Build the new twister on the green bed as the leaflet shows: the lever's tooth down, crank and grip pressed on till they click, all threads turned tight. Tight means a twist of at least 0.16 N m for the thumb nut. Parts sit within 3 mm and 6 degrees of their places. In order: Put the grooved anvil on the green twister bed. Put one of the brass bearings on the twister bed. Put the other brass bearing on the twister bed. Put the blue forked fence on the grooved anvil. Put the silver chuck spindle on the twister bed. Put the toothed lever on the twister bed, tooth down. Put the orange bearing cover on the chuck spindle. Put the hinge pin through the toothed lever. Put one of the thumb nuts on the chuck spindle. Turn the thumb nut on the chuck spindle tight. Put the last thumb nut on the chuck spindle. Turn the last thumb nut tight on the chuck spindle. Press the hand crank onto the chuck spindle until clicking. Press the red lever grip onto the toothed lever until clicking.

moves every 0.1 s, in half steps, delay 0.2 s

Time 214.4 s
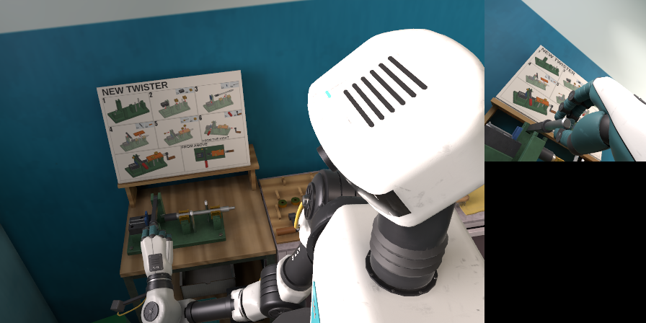C536 R428697442486527595496404526003t515536624i524558625m506550622r490543556l478541551e512682382

hold
R501498504
R504502505
R504506505501500502500
R503510503504500502500
R500510503506500500500
R500512503506500500500
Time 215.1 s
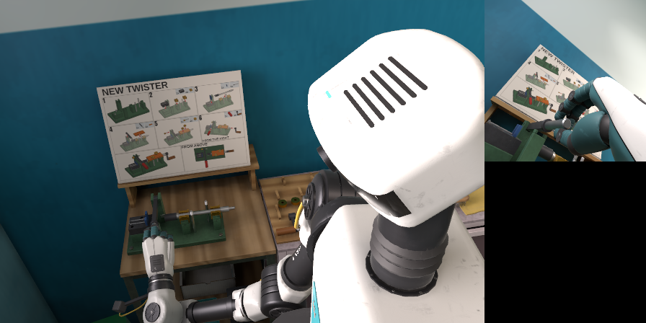C536 R429698442485526596497403525003t515536624i524558625m506550622r490543556l478541551e511682382

R500510503506500500500
R500510503506500500500
R502496499498500501500
hold
R500494500
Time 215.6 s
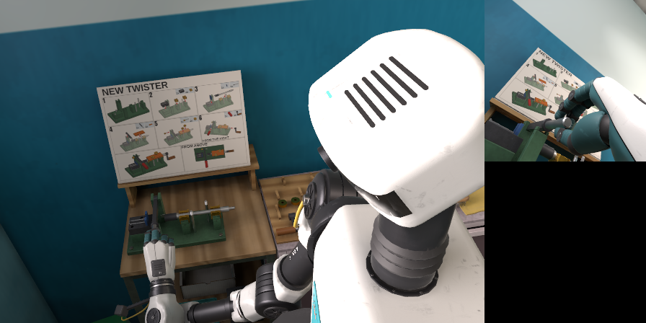C536 R429699442485522596497402521002t515538624i524559625m506551622r490543556l478541551e509681382

hold
hold
hold
R497484503495502497500
R494476502490502495500
R494478502490500495500
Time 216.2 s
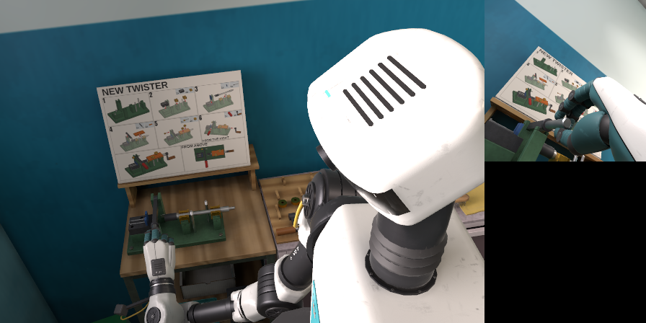C536 R429699442485523596497403523002t514537624i524559625m506550622r490543556l478541551e510682382

R496490501
hold
hold
hold
R498502501501500502500
R498506501504500502500
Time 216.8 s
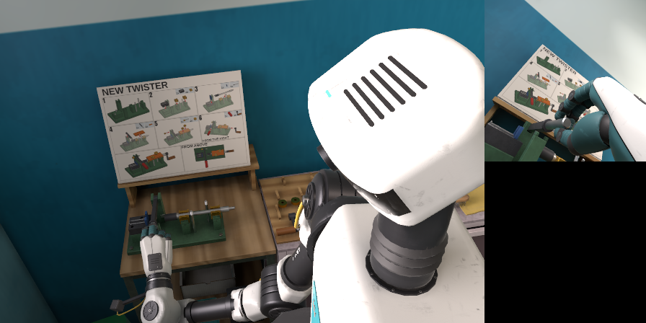C536 R428697442486528595495404528002t515537624i524559625m506550622r490543556l478541551e512682382

R500510500507500502500
R500510500507500502500
R500510500
R498510501506500500500
R500510500506500500500
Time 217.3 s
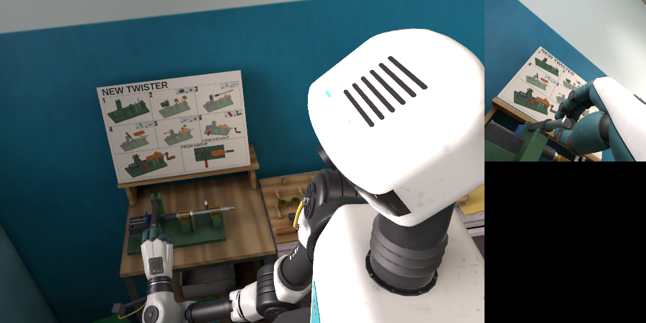C536 R428699442485524596496403524002t515537624i524559625m506550622r490543556l478541551e510681382

R502496499500500500500
R500494500t504513496i498487496m500499500
R498494501499500498500
hold
hold
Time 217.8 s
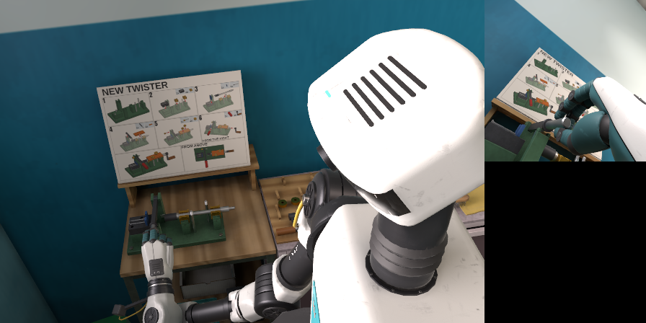C536 R428699442485522596497403522002t515537624i524559625m506550622r490543556l478541551e509681382

hold
R502488506497502500500
R505480506490502498500
R508480506
R510488505t504516495
hold
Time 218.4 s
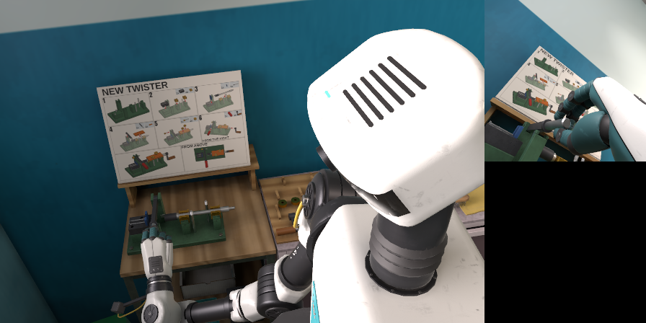C536 R429697442486527595496404526002t515536625i524558625m506550622r490543556l478541551e511682382

R504498505500500500500
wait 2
R500496503
R500498503
R501500504
R501504504
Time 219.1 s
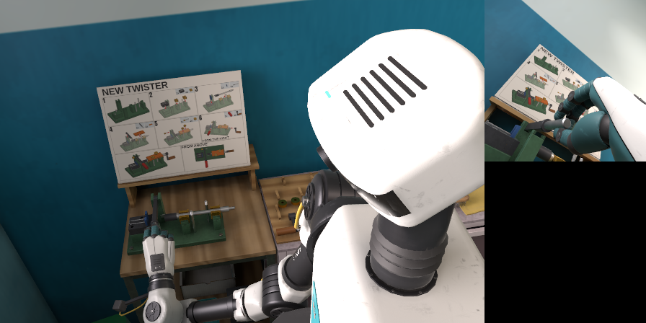C536 R429697443486527595496404526002t515536625i524558625m506550622r490543556l478541551e512682382

R500508503503500500500
R500510503506500500500
R500510503507500502500
R500510503506500500500
R500510503506500500500
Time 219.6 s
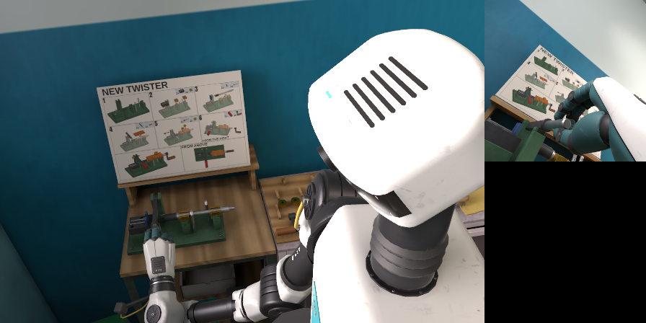C536 R430699442485524596496403523002t515536625i524558625m506550622r490543556l478541551e511682382

R502496499500500500500
hold
R500494500t504513495i497486495
hold
hold
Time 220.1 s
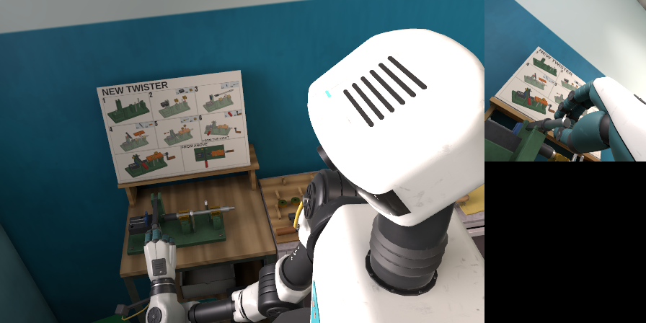C536 R430699442485523596497403522002t515538625i525559626m506550622r490543556l478541551e511682382

Rt505515495
R500496500
R496488501494500500500
R491478502487502498500
R490478501
R492488499496500498500
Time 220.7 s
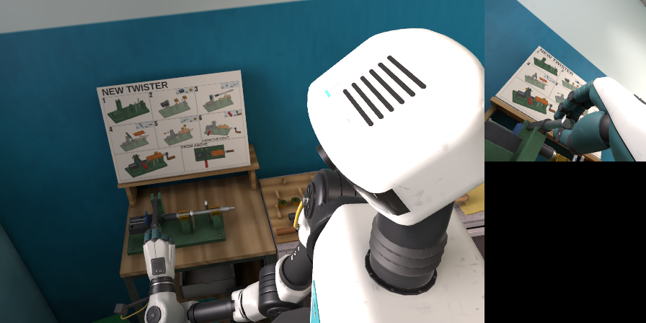C536 R429698442485525596497403525002t515536625i525558625m506550622r490543556l478541551e511682382

R494496500
hold
R498496501
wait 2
R498498501
R498502501501500502500
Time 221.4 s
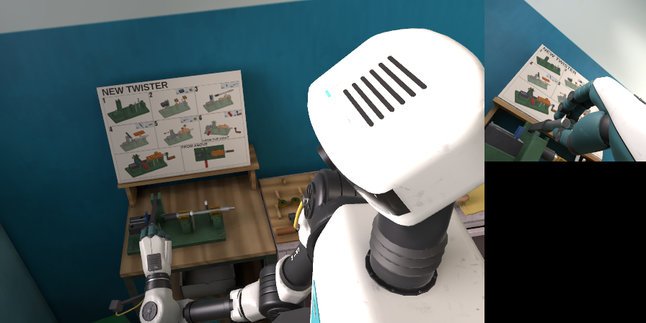C536 R428697442486528595496404528002t516536625i525558625m506550622r490543556l478541551e511682382

R498504501504500502500
R500508500506500500500
R500510500506500500500
R500510500506500500500
R498508501506500500500
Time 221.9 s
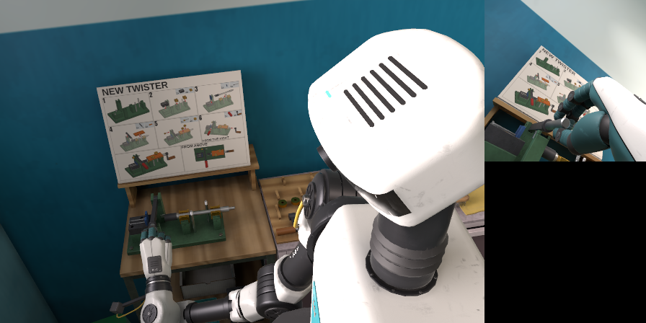C536 R428699442485525596496403525002t516536625i525558625m506550622r490543556l478541551e509681382

R500496497500500500500
R500494500
hold
hold
hold
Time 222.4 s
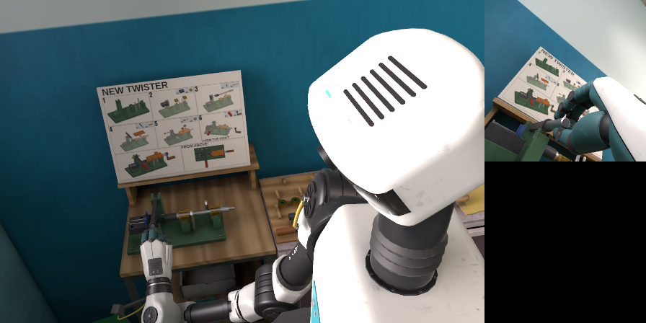C536 R428699442485524596497403524002t516537625i525559626m506550622r490543556l478541551e509681382

hold
R501496502
R505488506497500500500
R507480508493500498500
R505482506
hold
R501496504
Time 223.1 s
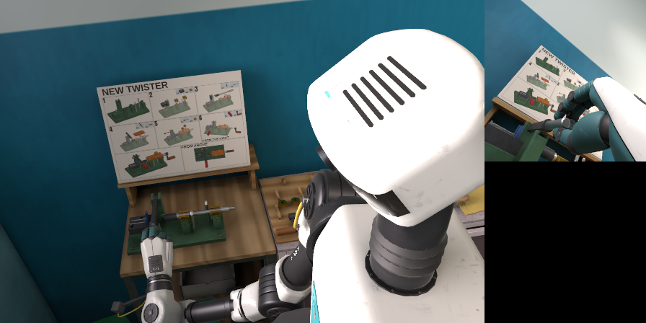C536 R428697442485527595496404527002t516537625i525558625m506550622r490543556l478541551e511682382

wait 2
R501498504
R501502504
R503506503503502500500
R500510503506502500500
R500510503507500502500
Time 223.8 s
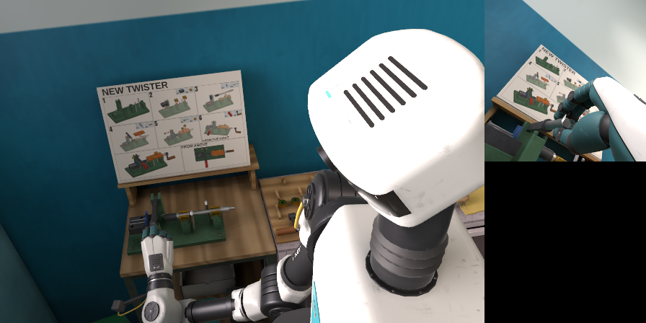C536 R429697442486527595496404526002t516537625i525558625m506550622r490543556l478541551e511682382

R500510503506500500500
R500510503506500500500
R500510503506500500500
R500510503506500500500
R500508503506500500500
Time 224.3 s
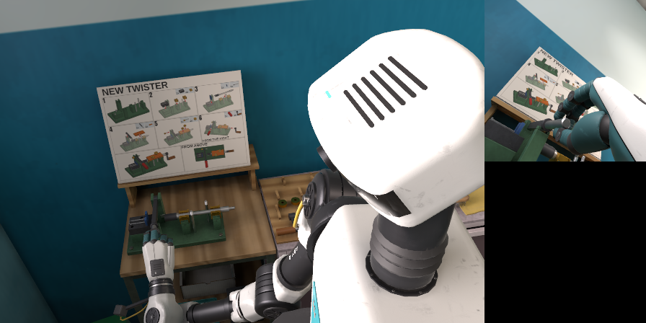C536 R429700442486522597496402522002t516537625i525558625m506550622r490543556l478541551e509681382

R500504503504500502500
R501502504
R500496497
hold
hold
